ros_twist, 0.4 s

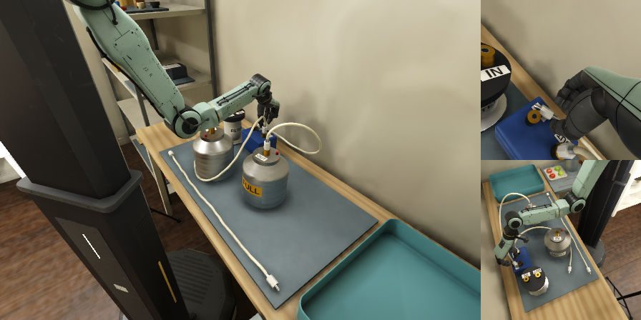R 618 -283 156, 3 8 -100, 95 -32 0, 32, tips 19 31 148, 30 82 150, 8 82 150, -13 48 80. Base. Camera -400 -474 712, 76 24 -61, 29 -96 -2

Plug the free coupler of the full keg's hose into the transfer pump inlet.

twist: {linear: {x: 0.009, y: 0.019, z: -0.057}, angular: {x: 0.00, y: 0.00, z: 0.00}}
gripper: {position: 0.032}
thumb: {thumb_x: 0.000, thumb_y: 0.000, thumb_z: 0.000}
index: {index_x: 0.000, index_y: 0.000, index_z: 0.000}
middle: {middle_x: 0.000, middle_y: 0.000, middle_z: 0.000}
ring: {ring_x: 0.000, ring_y: 0.000, ring_z: 0.000}
cmd_vel: {linear: {x: 0.000, y: 0.000}, angular: {z: 0.000}}
